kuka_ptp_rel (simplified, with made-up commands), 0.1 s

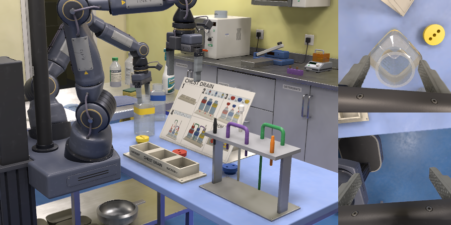R joints 45 -19 10 92 -13 95 -38, 228 -430 1270, 0 0 -100, 0 -100 0, 110. L joints -4 40 -8 79 -12 59 -57, 561 228 1020, 5 -9 -99, -87 -50 0, 78. Torso joints 588. Base. Camera -694 -1498 1534, 61 75 -26, 78 -63 1

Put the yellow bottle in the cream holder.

L: GRIP(48.0)
